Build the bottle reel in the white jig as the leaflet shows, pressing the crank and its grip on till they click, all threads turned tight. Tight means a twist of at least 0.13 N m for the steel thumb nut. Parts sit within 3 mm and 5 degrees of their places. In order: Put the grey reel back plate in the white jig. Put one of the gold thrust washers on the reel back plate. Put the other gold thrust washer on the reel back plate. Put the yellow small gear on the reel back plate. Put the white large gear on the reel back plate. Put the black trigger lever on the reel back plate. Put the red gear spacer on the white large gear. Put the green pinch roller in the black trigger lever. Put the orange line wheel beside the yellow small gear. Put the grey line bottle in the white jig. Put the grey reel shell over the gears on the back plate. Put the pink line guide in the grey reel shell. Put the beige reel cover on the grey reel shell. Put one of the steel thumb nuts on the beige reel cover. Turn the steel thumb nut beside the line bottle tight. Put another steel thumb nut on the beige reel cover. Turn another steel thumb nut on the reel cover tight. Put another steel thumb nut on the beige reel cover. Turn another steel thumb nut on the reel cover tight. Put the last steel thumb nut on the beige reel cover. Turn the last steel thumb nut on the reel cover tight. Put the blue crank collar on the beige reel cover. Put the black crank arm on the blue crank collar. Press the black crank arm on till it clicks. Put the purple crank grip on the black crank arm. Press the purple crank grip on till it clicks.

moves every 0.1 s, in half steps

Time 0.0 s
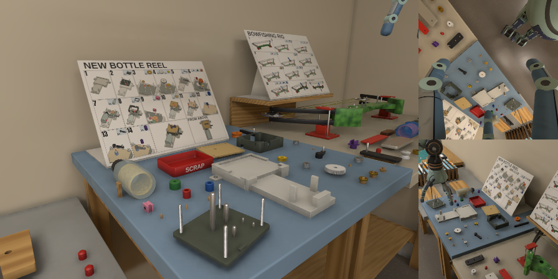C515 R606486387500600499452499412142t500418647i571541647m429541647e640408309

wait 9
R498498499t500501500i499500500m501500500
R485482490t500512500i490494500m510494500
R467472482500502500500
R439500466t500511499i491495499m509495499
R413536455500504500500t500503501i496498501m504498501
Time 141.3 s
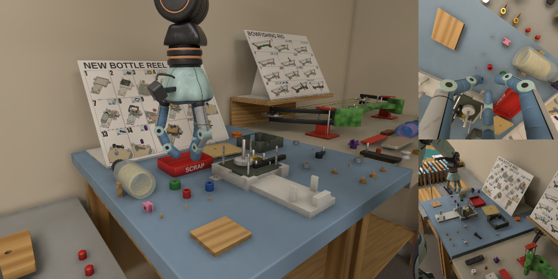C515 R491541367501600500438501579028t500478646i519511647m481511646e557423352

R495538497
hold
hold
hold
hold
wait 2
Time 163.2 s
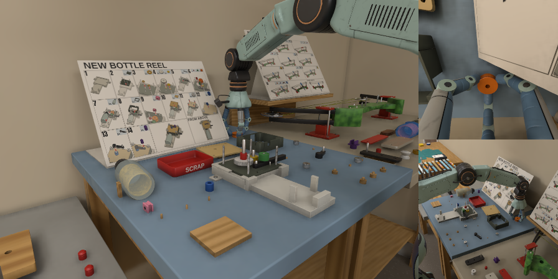C515 R524560483500600500486500599032t500475647i521512647m479512647e563471409

hold
R500472500
R501444498
R500430493
R501428484
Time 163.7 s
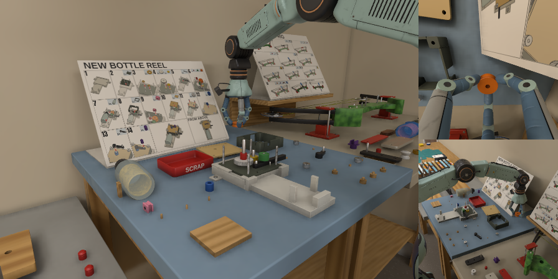C515 R524548482500600501486499599032t500475647i521512647m479512647e564466407

R501434461498504499500
R503446436498508499500
R502466409500512500500
R504484387500514500500
R505496376500516500500
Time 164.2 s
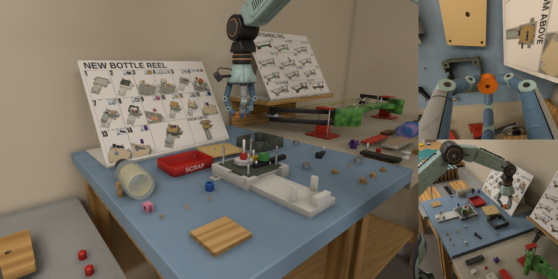C515 R525538459500600501495499600032t500475647i521512647m479512647e567442393

R505500371498516499500
R505500371497516501500
R505502371497516501500
R505502371498514499500
R505500371498514499500
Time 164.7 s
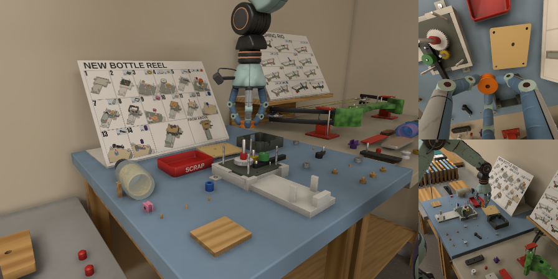C515 R526538423500600502510498599032t500475647i521512647m479512647e572424372

R504500373498516499500
R503504382497516501500
R503522412497510501500
R501536449498506499500
R499528478
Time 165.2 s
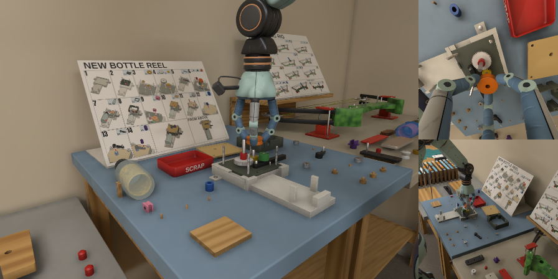C515 R527542399501600502520498598032t500475647i521512647m479512647e575417361

hold
R501500498497500501500
hold
hold
hold
hold
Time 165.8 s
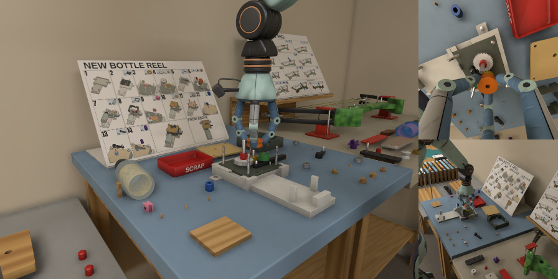C515 R527543399500600500520500598032t500475647i521512647m479512647e574417361

hold
R499508502
R498516503
R498518503
R499516502
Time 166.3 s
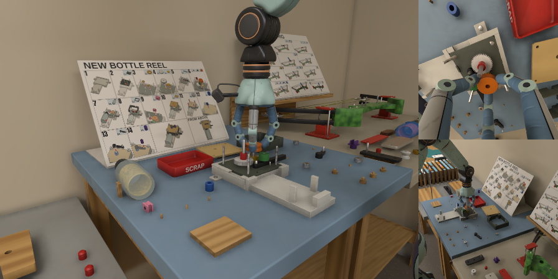C515 R527546399501600500520500598032t500475647i521512647m479512647e573419362

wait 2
R500500500
hold
R500502500
R500510500
R500518500
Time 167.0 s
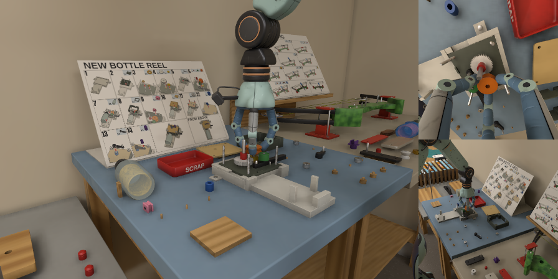C515 R527548399501600500520500598032t500475647i521512647m479512647e571419363

R500514500
hold
hold
R500500500t500502499i497498498m503497498
Rt500501500i499499500m501499500
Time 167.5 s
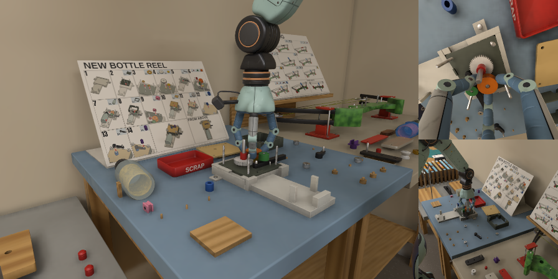C515 R527549399500600500520500598032t500475647i521512647m479512647e571420364

Rt500499500i501501500m499501500
Rt500497500i503502500m497502500
Rt500495500i504503500m496503500
hold
Rt500498500m497502500
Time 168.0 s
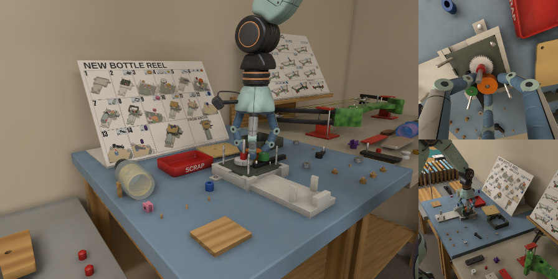C515 R527549399500600500520500598042t500470647i525514647m476515647e571420364

Rm499500500
Rt500501500
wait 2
R500476500t500489500i510506500m490506500
R497450498t500477500i520511500m480512500
R489436495500504500500t500477500i520511500m480511500
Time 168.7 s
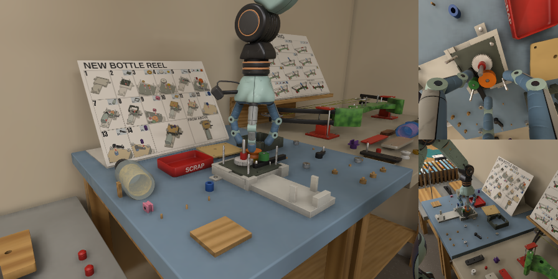C515 R526542399500600500521499598071t500456647i537522648m463522647e573418362

R476438490497508501500i514508499m486508499
R449452480495516504500
R426468471494524506500
R407482463493530507500
R396496459490534508500
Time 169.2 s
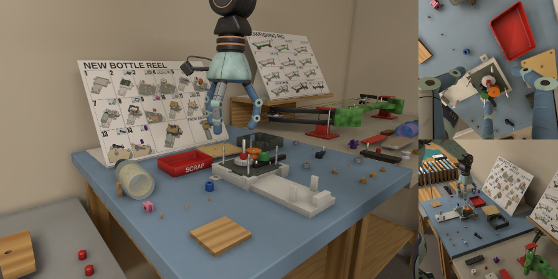C515 R507532392496600496541505591092t500446647i547527647m453527646e572417358

R390500457489536510500
R390500457489536510500
R392500458487536509500
R393504459487534509500
R397512461487532509500
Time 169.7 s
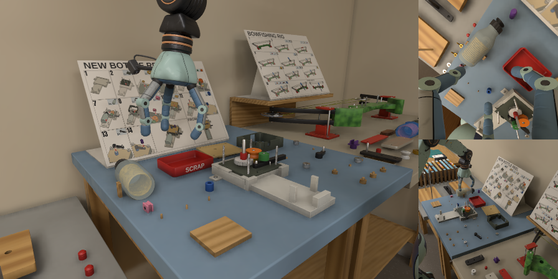C515 R477533380487598489568517571092t500446647i547527646m453527646e557426359

R405524464489530507500
R437540477492520505500
R470548488495510504500
R490532496498504503500
hold
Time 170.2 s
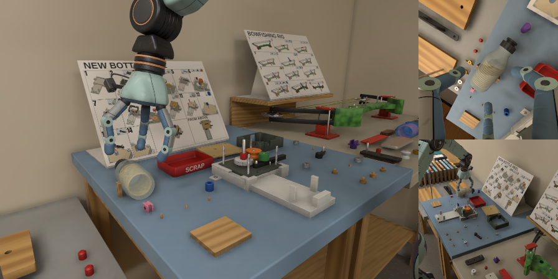C515 R465542376482597486576523561092t500446647i547527646m453527646e546434360

hold
hold
hold
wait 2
R501520498500508500500
R502540497500514500500
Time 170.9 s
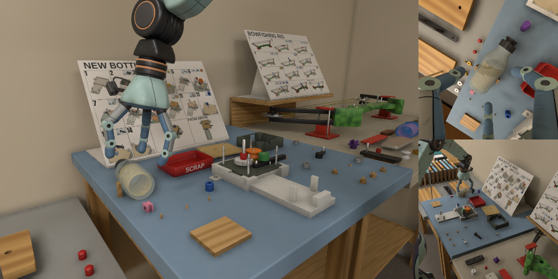C515 R466545375482597487578523558092t500446647i547527646m453527646e546435360

R502548497500512500500
R501548498500508500500
R503540499
R502530501
R500516500
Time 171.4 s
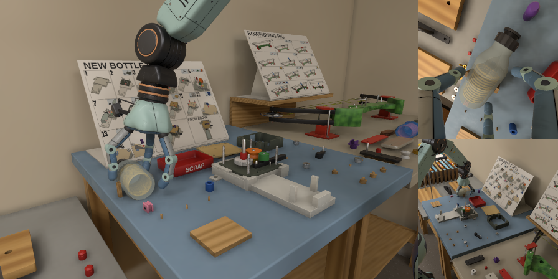C515 R466555375481597487581523554092t500446647i547527646m453527646e542439361

hold
hold
hold
Rt500505500i495497500m505497500
hold
hold
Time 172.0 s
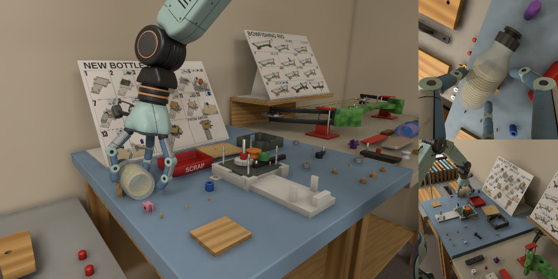C515 R466555375481597488581523554084t500450647i543525646m457525646e542439361

Rt500504500i496497500m504497500
Rt500504500i496498500m504498500
Rt500505500i496498500m504498500
Rt500499499i496498500m504498500
Rt500502499i497498500m502498500
Rt500506499i494496499m506496499
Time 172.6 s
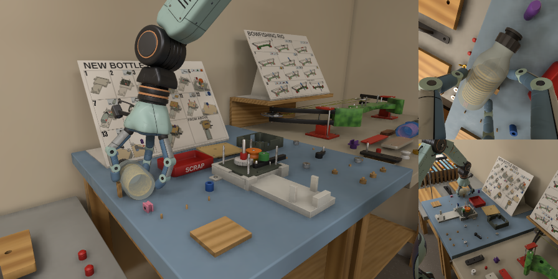C515 R466555375481597488581523554076t500452646i539523647m461523647e542439361

Rt500511499i491494498m509494498
Rt500510499
Rt500511499i491492499
Ri493491499
Rt500510499m503495500
hold
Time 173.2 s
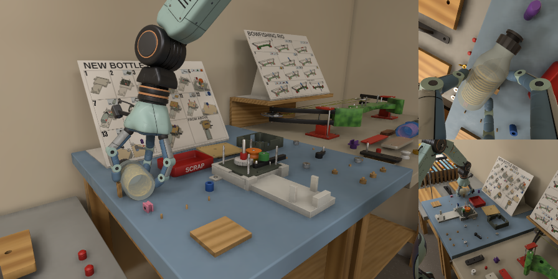C515 R466555375481597488581523554070t500453647i536523646m466521646e542439361

R500486500i494490499
R500460500
R500438500i495489498
R504428500
R517428499
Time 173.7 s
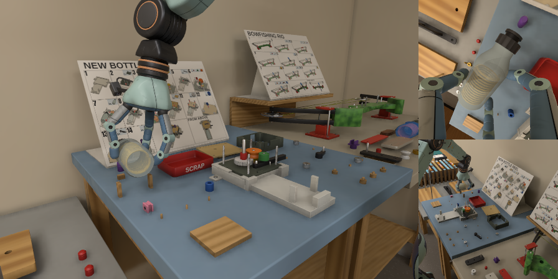C515 R467542375481597488581523554070t500453647i537522647m467521646e547434359

R538436496498498499500
R568452493498496499500m501495499
R598472490499496497500
R617490490499494497500
R624498490498494496500
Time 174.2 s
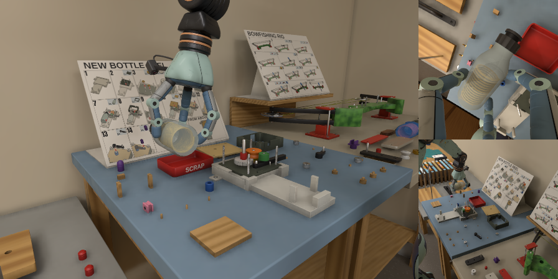C515 R491533373482597486579523557070t500453647i537522647m466520646e564420355

R627500490498494496500
R628502488498494496500
R627502490498494496500
R627502490498494496500i495490498m500495499
R627506490499494497500
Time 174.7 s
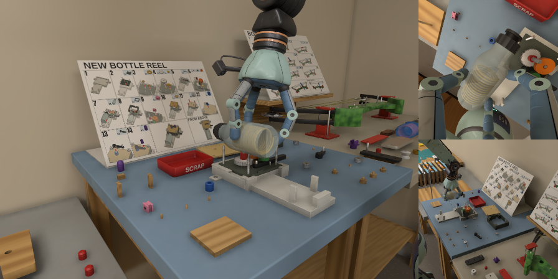C515 R526533369485597483576523561070t500453647i537522647m466520646e586410349

R624514490501494498500
R597528492503496499500
R560548495503498502500
R524546499503498502500
R507524500i495491498m500494500
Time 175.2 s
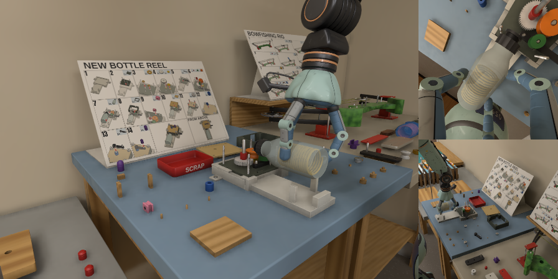C515 R544542368483597485574523563070t500452647i537522646m466520645e593409346

R502504501502500501500
hold
hold
R500500500
hold
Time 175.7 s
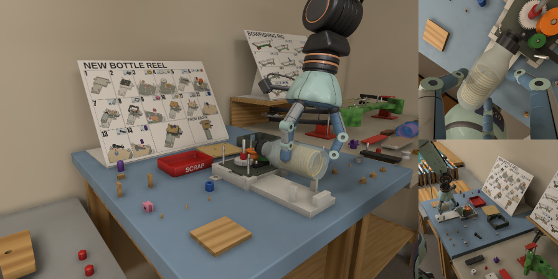C515 R544542368483597485574523563070t500452647i536522646m465519646e593409346

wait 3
R498500499
R495500497 B500498500
R492500495 B500495500
R491500492 B500493500
R487498490 B500491500
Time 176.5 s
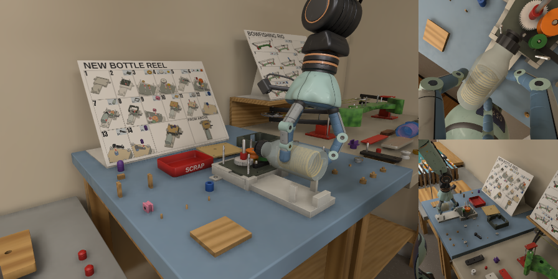C515 R544542367483597485574523563070t500452647i536522646m465519646e594409347

R482498487 B500489500
R481500486 B500487500
R480500483 B500486500
R478500482 B500486500
R477500481 B500485500
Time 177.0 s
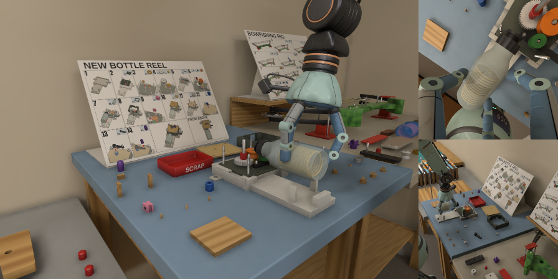C515 R544542368483597486574522563070t500452647i536522646m465519646e597409351

R474498481 B500485500
R476498482 B500485500
R478500482 B500485500
R480500483 B500486500
R481498486 B500488500
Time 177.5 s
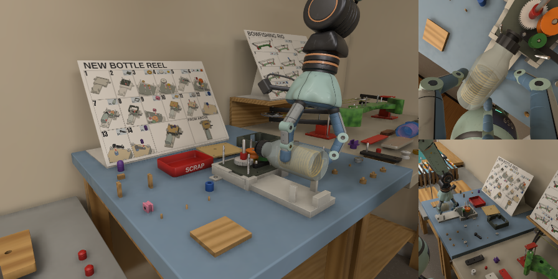C515 R544542368483597486574522563070t500452647i536522646m465519646e601410357

R484498488 B500490500
R486500489 B500492500
R489500491 B500494500
R494500494 B500496500
R497500498
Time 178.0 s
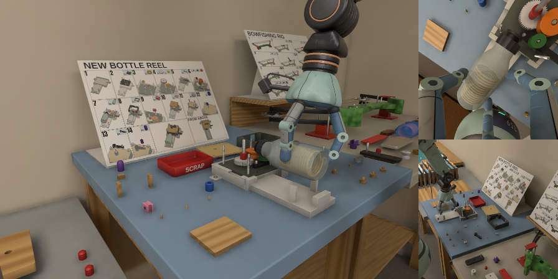C515 R544542368483597486574522564070t500452647i536522646m465519646e603410359

R498500499
hold
hold
hold
R502504501506498506500
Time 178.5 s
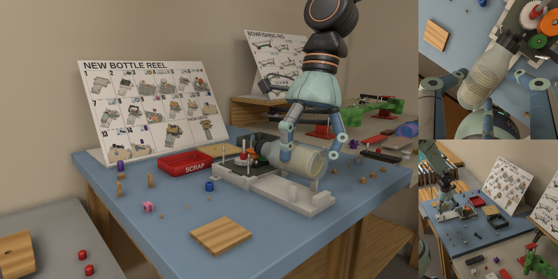C515 R544542368483597486574522563070t500452647i536522646m465519646e603410359

R503508502511496509500
R503516499507496507500
R500522500
R499524502
R500522500
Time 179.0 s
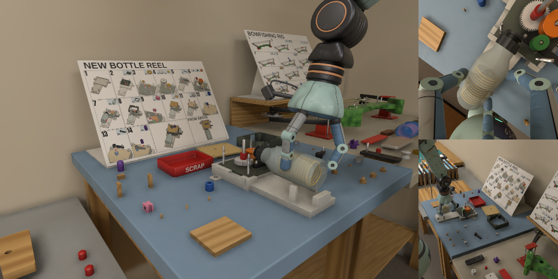C515 R544547368479597490571523566070t500452647i536522646m465519646e600411360

R500514500
hold
hold
R501502498
R502508497
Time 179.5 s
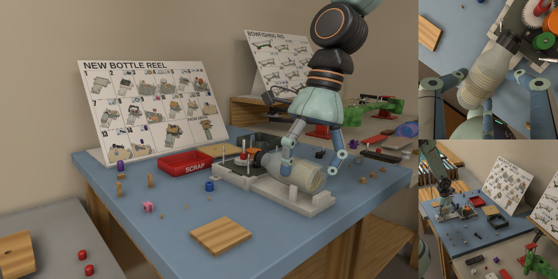C515 R544548368479597490571523566070t500452647i536522646m465519646e598411361

R501514498
R500516500
R500510500
R500504500
hold
hold
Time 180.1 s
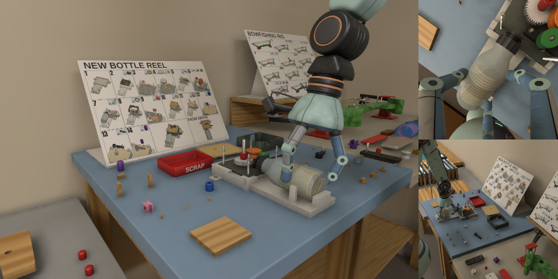C515 R544551368479597490571523566071t500452647i536522646m465519646e595412362

Rt500509499i497494499m501497500
Rt500503500i499498500m500499500
Rt500499500i501500500m499501500
Rt500497500i503501500m497501500
Rt500495500i505502500m495502500
Rt500493500i509504500m489506500
Rt500497499i507503500m491506500
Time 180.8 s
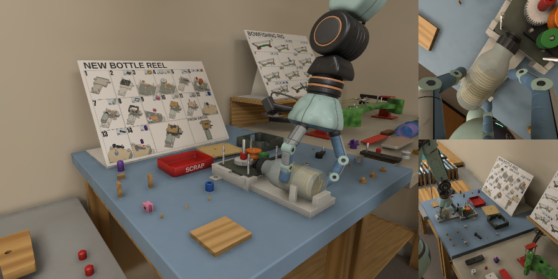C515 R544551368479597490571523566082t500447647i541525646m460522646e595413362

Rt500501499m495504500
Rt500503500
hold
hold
R500474500t500488500i510505500m490506500
R500446500499500497500t500476500i521511501m479512501
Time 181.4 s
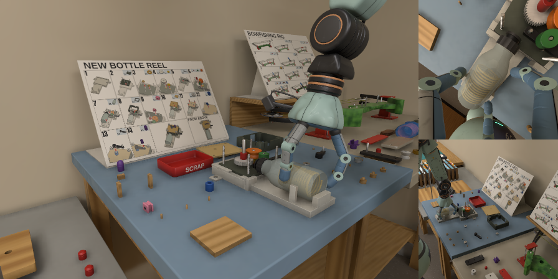C515 R544549368478597490571523566092t500446647i547527647m454527646e598412361

R501434503499496497500t500479500i520511500m480512500
R500434512502488497500t500486499
R498452537508462498500
R494472562515436502500
R492492577518422502500
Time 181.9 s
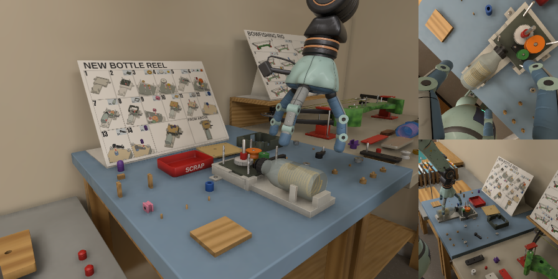C515 R544535375482598490550518585137t500423646i566538647m434538646e608409357

R492500580518418502500
R494502581518416502500
R494504581518414502500
R494504581516414501500
R492504580514416500500
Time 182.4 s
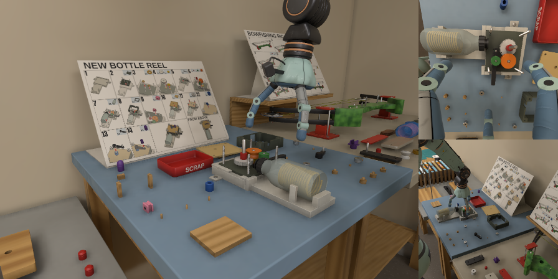C515 R542535398487599492473504596137t500423646i566538647m434539646e600412366

R492502580514416500500
R494502581514414500500
R493502578514414500500
R492504580513414499500
R494504581511416497500
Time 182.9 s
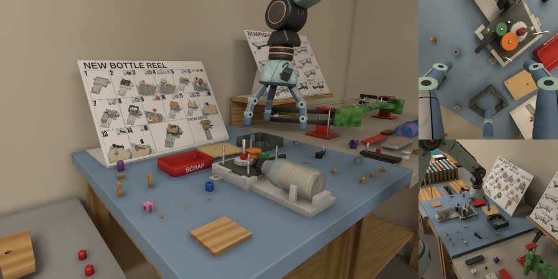C515 R541536420492600495411495546138t500423646i566538647m434539646e593418376

R494502581511416497500
R492502580509414496500
R493504578509414496500
R493504578508416495500
R494506577508418495500
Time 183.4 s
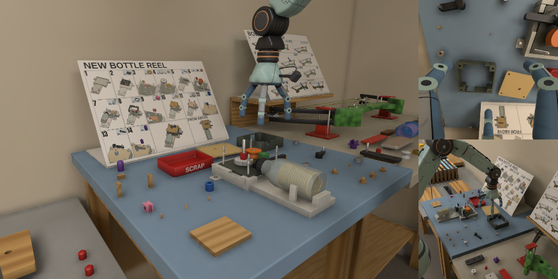C515 R539537440497600498403497474138t500423646i566538647m434539646e587426388

R494522558505438496500
R497536536504462498500
R499526516503482499500
R500508504502494501500
hold
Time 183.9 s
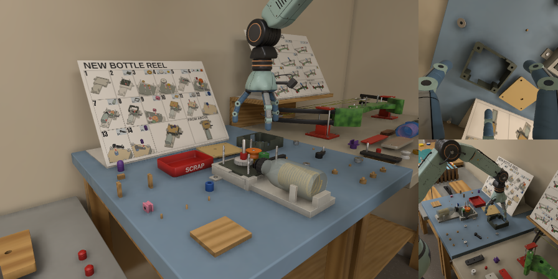C515 R538543452500600500422500437138t500423646i566538647m434539646e584432394

hold
hold
hold
hold
R501520498
R499542497
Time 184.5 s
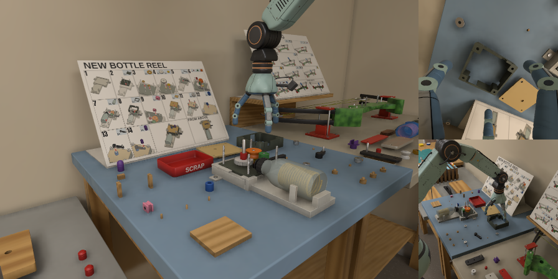C515 R539546451500600500422500437138t500423646i566538647m434539646e583432395

R499550497
R500548500
R500540500
R500530500
R500516500
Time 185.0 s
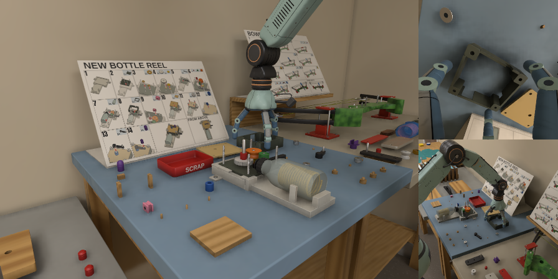C515 R538556451500600500422500437138t500423646i566538647m434539646e580437398

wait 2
Rt500507500i496498500m505497500
hold
Ri496498500
Rt500502500i496498500m504497500
Rt500501500i496498500m504497500
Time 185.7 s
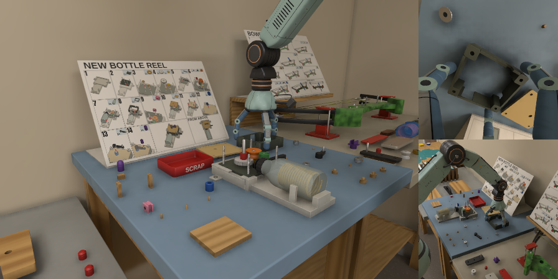C515 R538556451500600500422500437124t500430646i561535647m440535646e580437399

Rt500502500i496498500m505497500
Rt500503500i496498500m505497500
Rt500504500i496497500m505497500
Ri500499500m501500500
Rt500499500i499499500m502499500
Rt500503501i494497501m507497501
Rt500506501i488494501m511494501
